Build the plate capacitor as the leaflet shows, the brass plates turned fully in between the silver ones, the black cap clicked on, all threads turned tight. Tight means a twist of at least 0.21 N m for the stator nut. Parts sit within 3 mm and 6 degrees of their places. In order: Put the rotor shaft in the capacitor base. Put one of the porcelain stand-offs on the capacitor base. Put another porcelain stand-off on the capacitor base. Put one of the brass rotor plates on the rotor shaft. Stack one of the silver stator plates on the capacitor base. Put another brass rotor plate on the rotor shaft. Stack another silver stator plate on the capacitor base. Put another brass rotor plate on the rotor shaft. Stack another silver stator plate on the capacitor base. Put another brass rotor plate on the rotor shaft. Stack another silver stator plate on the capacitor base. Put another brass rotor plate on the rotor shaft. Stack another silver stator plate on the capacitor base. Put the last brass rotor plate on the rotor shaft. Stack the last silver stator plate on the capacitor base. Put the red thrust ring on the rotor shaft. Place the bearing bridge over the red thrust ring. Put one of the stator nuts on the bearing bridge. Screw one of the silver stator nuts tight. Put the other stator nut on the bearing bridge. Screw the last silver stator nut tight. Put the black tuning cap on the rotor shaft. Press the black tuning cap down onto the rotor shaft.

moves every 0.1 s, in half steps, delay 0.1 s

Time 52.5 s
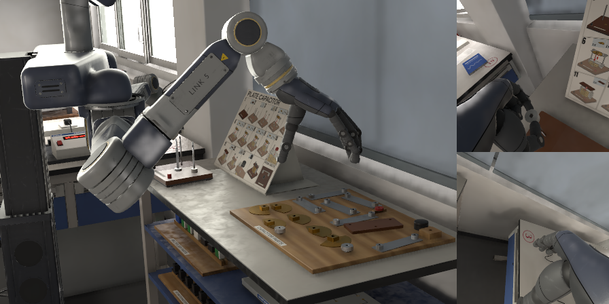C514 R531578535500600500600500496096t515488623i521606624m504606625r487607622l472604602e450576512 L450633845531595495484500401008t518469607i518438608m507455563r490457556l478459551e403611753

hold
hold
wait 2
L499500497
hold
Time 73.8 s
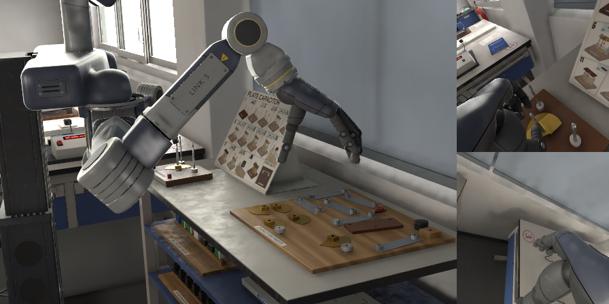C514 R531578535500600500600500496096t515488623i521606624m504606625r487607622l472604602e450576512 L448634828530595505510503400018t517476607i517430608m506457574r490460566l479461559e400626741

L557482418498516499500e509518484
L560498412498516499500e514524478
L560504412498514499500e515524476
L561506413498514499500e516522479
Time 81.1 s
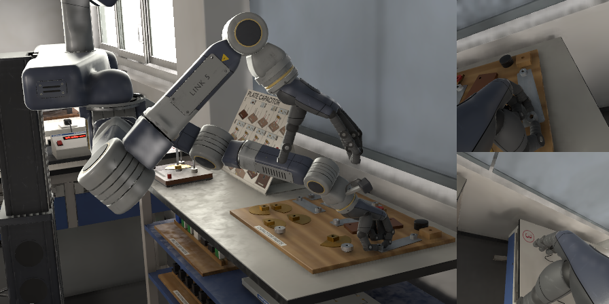C514 R531578535500600500600500496096t515488623i521606624m504606625r487607622l472604602e449576512 L580665639519595475420500440006t518469607i518440608m506457570r490460562l479461556e481606677

hold
Lt500497499i501505498m500499498r499499498l500499499
hold
hold
L497468503m500499498r500499499l500499499
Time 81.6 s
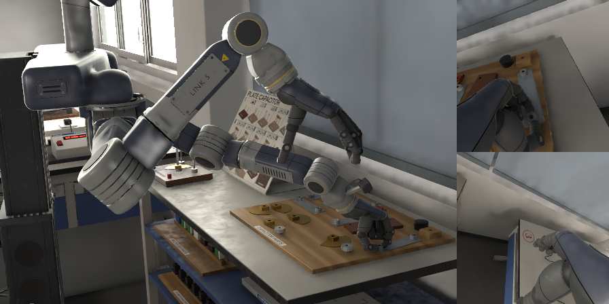C514 R531578535500600500600500496096t515488623i521606624m504606625r487607622l472604602e449576512 L580665639519595475420500439005t518468607i518440608m506456566r490459559l479460554e481606677

L496438505t499497498i500506497
L484420521t500496498i501506497m500500498r500499498l500499498e507496549
L468420543500498500500i501507497r500499498e502506571
L456438562500488500500t500495497i501508496m500500499
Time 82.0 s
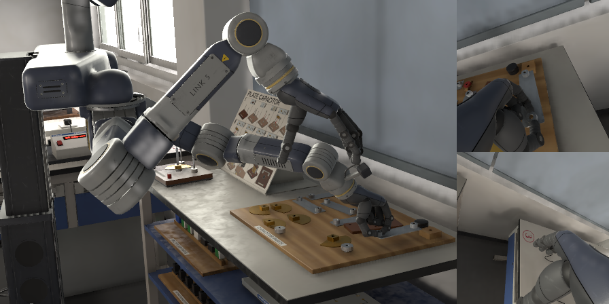C514 R531578534500600500600500496096t515488623i521606624m504606625r487607622l472604602e449576512 L579654641519595475420500439005t518468607i518440608m506455564r490458558l478459552e482606683

L449460574499476502500t500494497i501508496r500499499
L445474583499474502500i502509495m500499499
L440480588500476500500t500493496
L438482589500478500500e467530562
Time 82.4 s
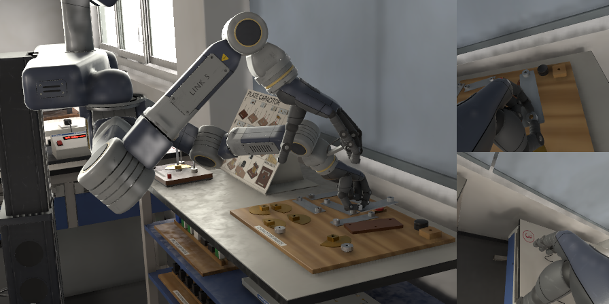C514 R531578535500600500600500496096t515488623i521606624m504606625r487607622l472604602e449576512 L569644656522595478430500429005t518468607i518440608m506455563r490457556l478459551e479612698

L438482589500478500500e466526557
L439484591500478500500e463526550
L440486589499478502500e461524544
L440484589499478502500e460522542
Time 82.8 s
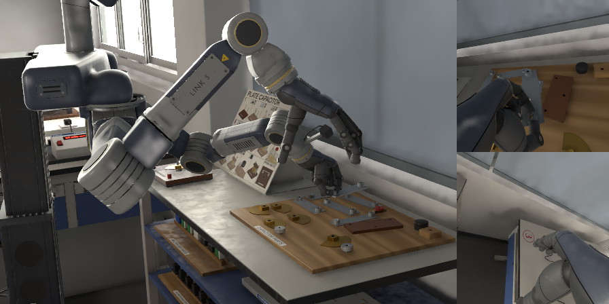C514 R531578535500600500600500496096t515488623i521606624m504606625r487607622l472604602e449576512 L556640675527595482442501418005t517468606i518440609m506454563r490457556l478459551e471619711

L440484589502478501500e459520539
L440484589502478501500e458520536
L438486589500478500500e457518534
L439486591500476500500e455516533
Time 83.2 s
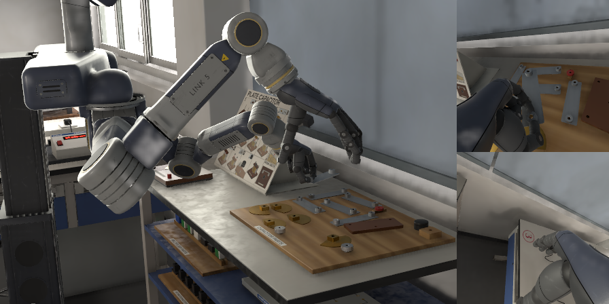C514 R531578535500600500600500496096t515488623i521606624m504606625r487607622l472604602e449576512 L544636695529595486456500410005t517468606i518440609m506454563r490457556l478459551e461624720

L439486591500476500500e455514528
L440486589500478500500e454514526
L440486589502478501500e455512524
L438488589501478503500t501495498i501508496e456510522
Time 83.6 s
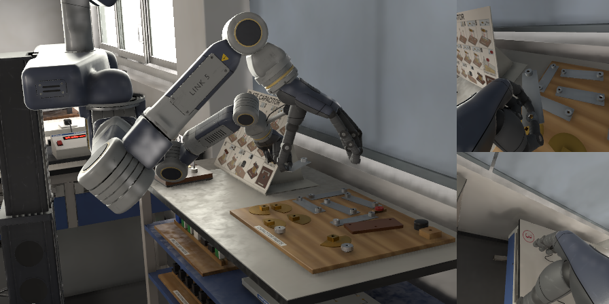C514 R531578535500600500600500496096t515488623i521606624m504606625r487607622l472604602e449576512 L531633715531594491472500404005t517468606i518440609m506454563r490457556l478459551e450627727

L440488588500478500500t501496498e456508520
L440488588500478500500t501497498i501507496e457508519
L440488589500478500500t500498499i501506497e458506517
L440488589500478500500m500501501e458504517
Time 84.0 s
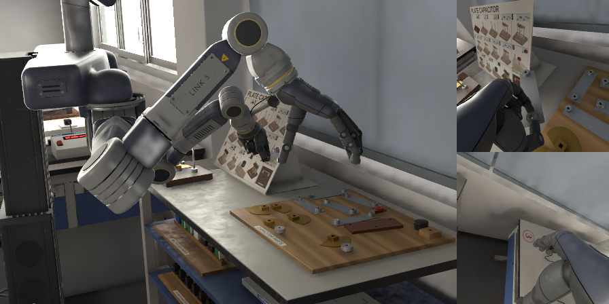C514 R531578535500600500600500496096t515488623i521606624m504606625r487607622l472604602e449576512 L518631734532595496489500401006t518468607i518440609m506454563r490457556l478459551e440630732

L438490589500478500500e459504515
L438490589500478500500e462502512
L440490588502478501500t500497498e465500511
L440492588502478501500e467498512
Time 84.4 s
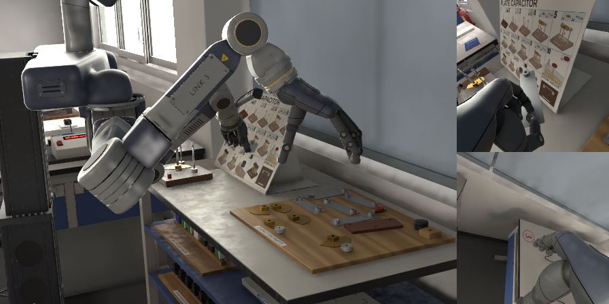C514 R531578535500600500600500496096t515488623i521606624m504606625r487607622l472604602e449576512 L505629754532595501505500400005t518468607i518440609m506455564r490457556l478459551e431631735

L440494588500478500500m500500499e467496512
L440494589500478500500i501507496e469496511
L440494589503478499500e471494511
L439494587503476499500e475492513
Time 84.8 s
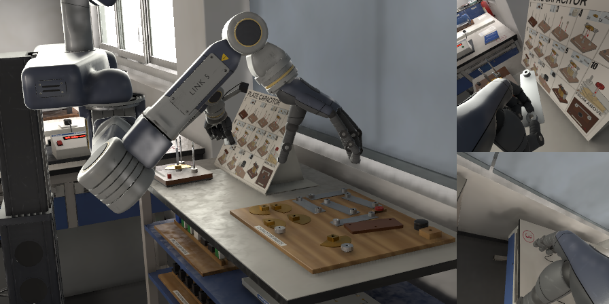C514 R531578535500600500600500496096t515488623i521606624m504606625r487607622l472604602e449576512 L493627774532595507522500402005t518468607i518440609m506455563r490457556l478459551e423630737

L439494587500476500500e478488515
L440494588500478500500e480486515
L440494588502478501500t500496498e482486516
L439494587502476501500i502508496e485484520
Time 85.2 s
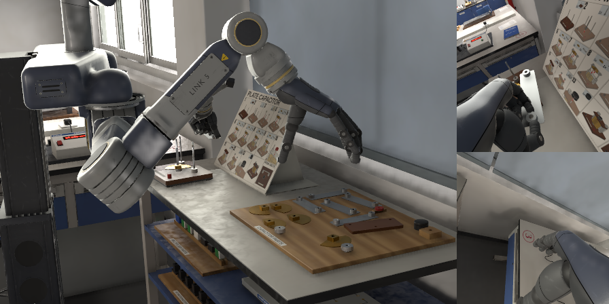C514 R531578535500600500600500496096t515488623i521606624m504606625r487607622l472604602e449576512 L480626793530595512538500408005t518468607i518440608m506455563r490457556l478459551e418628740

L440496588503476499500t500495497e488482519
L444502580501476498500t500494497i502509495e489482515
L450510570500478500500e493484512
L463526551502488501500i501510495e490498502
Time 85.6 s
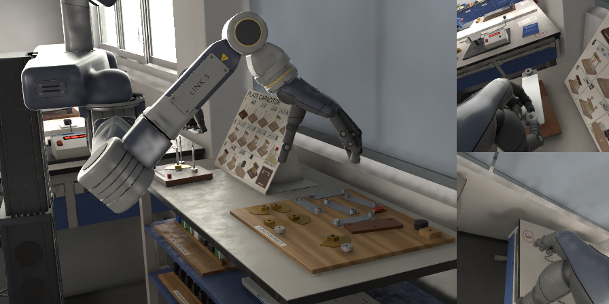C514 R531578535500600500600500496096t515488623i521606624m504606625r487607622l472604602e450576512 L467626813528594518554500416005t518468607i519440608m506455563r490457556l478459551e415624744

L477536534
L487526514
L494506504t500496498i501507496
Lt500497498l500499499
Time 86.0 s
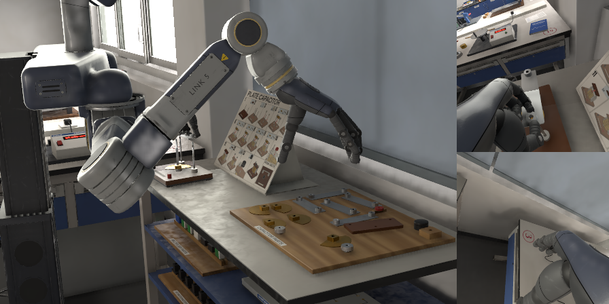C514 R531578535500600500600500496096t515488623i521606624m504606625r487607622l472604602e450576512 L462632821526594519558500419005t518468607i518440609m506455563r490457556l478459551e413624744

Lt500498499i501505497l501500500
Lm500500501r500500501l501500501
Lm500500502
L499500497
hold
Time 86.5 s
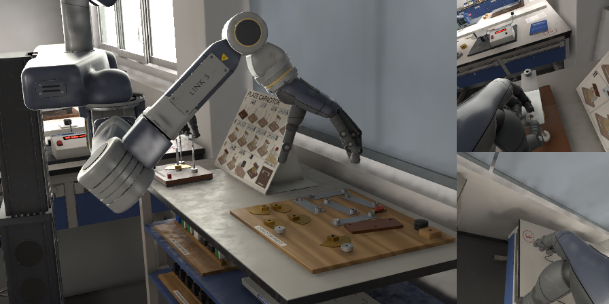C514 R531578535500600500600500496096t515488623i521606624m504606625r487607622l472604602e450576512 L462632821526594520558501419005t517468607i518440609m506456564r490457557l479458552e413624744

hold
hold
L499502497499496497500
L499506497499494497500
L498506499499494497500
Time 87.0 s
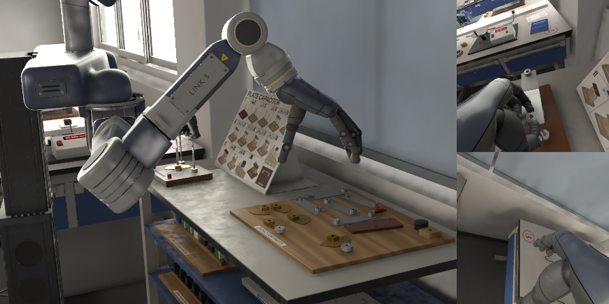C514 R531578535500600500600500496096t515488623i521606624m504606625r487607622l472604602e450576512 L462632821527594520560500420005t517468607i518440609m506455565r490457557l479458552e414625744

L498504499
L498506499501498498500
L498510499
L498512499
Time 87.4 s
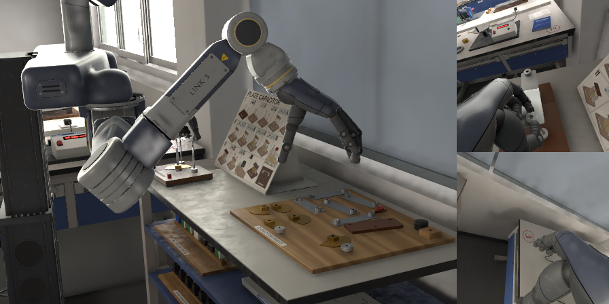C514 R531578535500600500600500496096t515488623i521606624m504606625r487607622l472604602e450576512 L462634821528594520562499421005t517468607i518440608m506456565r490457557l479458552e414625743

L498510499
L498506499
hold
hold
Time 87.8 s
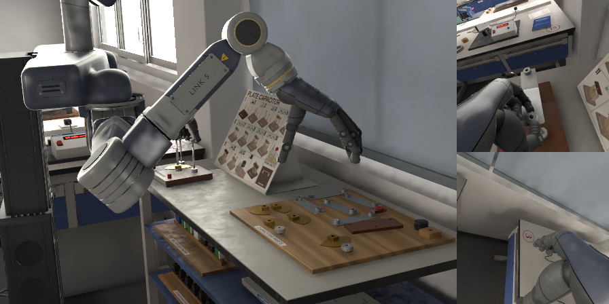C514 R531578535500600500600500496096t515488623i521606624m504606625r487607622l472604602e450576512 L462636821528594521562499421005t517468607i518440608m506455565r490457557l479458552e414626742

L498502499500502500500
L498500499500504500500
L498500499i501506497
L498498499500502500500
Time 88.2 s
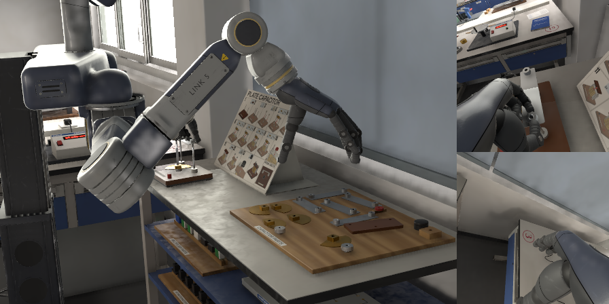C514 R531578535500600500600500496096t515488623i521606624m504606625r487607622l472604602e450576512 L462636821528594520560499420005t518468607i518440608m506455565r490457557l479458552e414627742

L498498499
Lr500501501
hold
L498498499500498500500
L498498499500496500500
hold
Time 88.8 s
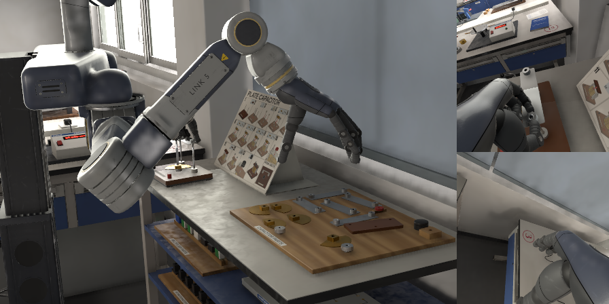C514 R531578535500600500600500496096t515488623i521606624m504606625r487607622l472604602e450576512 L462636821528594520560499420005t518468607i518440608m506455565r490458558l479458552e414627742

hold
L498490499
L498482499
L498480499
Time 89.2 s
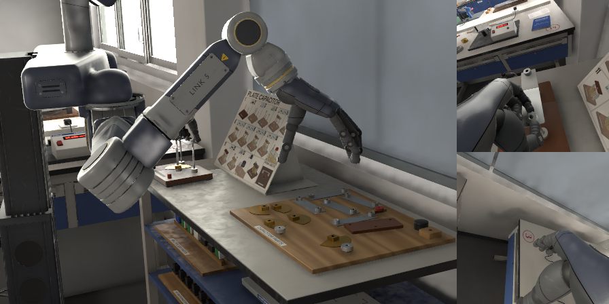C514 R531578535500600500600500496096t515488623i521606624m504606625r487607622l472604602e450576512 L462635821527594520561499421005t518468607i518440608m506455565r490458558l479458552e414626742

L499480497
L498486499
hold
hold
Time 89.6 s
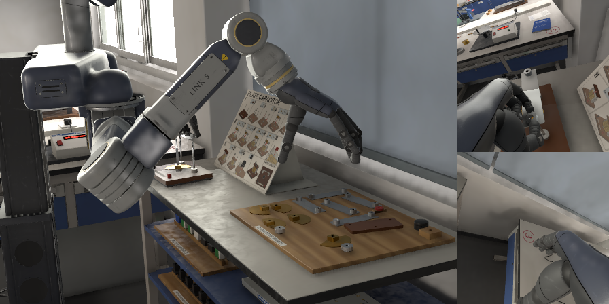C514 R531578535500600500600500496096t515488623i521606624m504606625r487607622l472604602e450576512 L462632821527594520561499421005t517468607i518440608m506455565r490458558l479458552e414625744

L498500499
hold
L498504499497500503500
L497506501495500507500
L497506501496500505500
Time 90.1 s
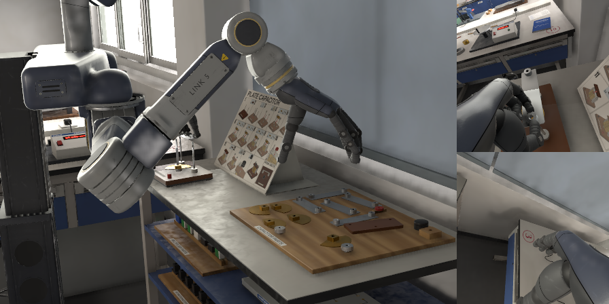C514 R531578535500600500600500496096t515488623i521606624m504606625r487607622l472604602e450576512 L462632821527594519561499421005t517468607i518440608m506455565r490458558l479458552e415625744

L498504499497500503500
L498506499
L498510499
L498512499
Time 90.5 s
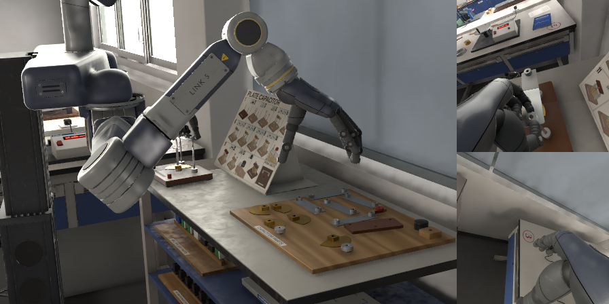C514 R531578535500600500600500496096t515488623i521606624m504606625r487607622l472604602e450576512 L462634821524596517561499421005t517468607i518440608m506455565r490458558l479458552e415624745

L497510501
L498506499
L496502498
hold
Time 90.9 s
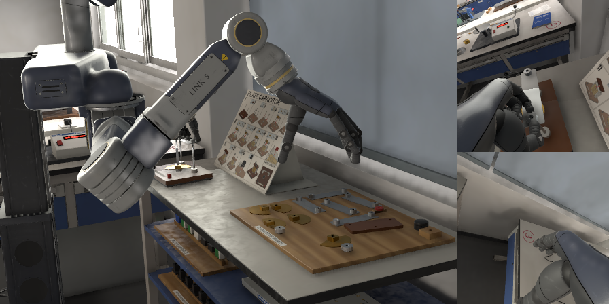C514 R531578535500600500600500496096t515488623i521606624m504606625r487607622l472604602e450576512 L462636821524596517561499421005t517468607i518440608m506455565r490458558l479458552e415625744

hold
L498510499501500503500e496500500
L498524499e495504496
L498536499e497512488
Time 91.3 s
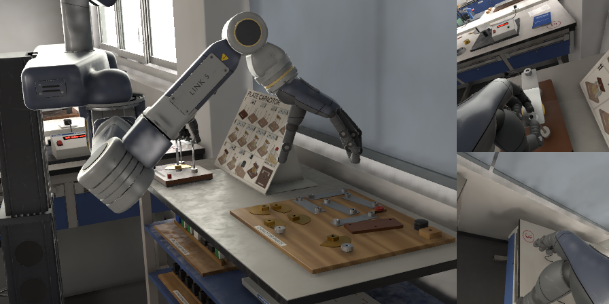C514 R531578535500600500600500496096t515488623i521606624m504606625r487607622l472604602e450576512 L462637821523596517561499421005t517468607i518440608m506455565r490458558l479458552e415625744

L498544499502500501500e496518483
L499550497e497520481
L498552499e497518481
L498550499e497516481
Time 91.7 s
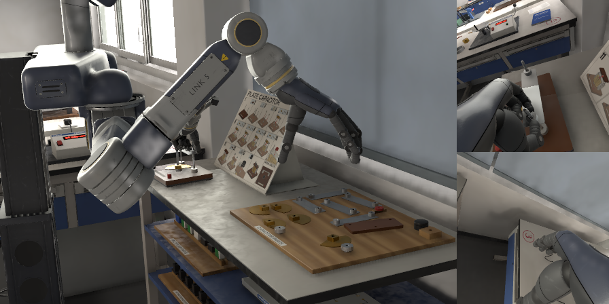C514 R531578535500600500600500496096t515488623i521606624m504606625r487607622l472604602e450576512 L462646821522596518561500421005t518468607i518440608m506455565r490458558l479458552e414628740

L498546499t500497498i501506497r500499499e498514484
L498536499t500498498i501505497e498510488
L498524499
L496512498
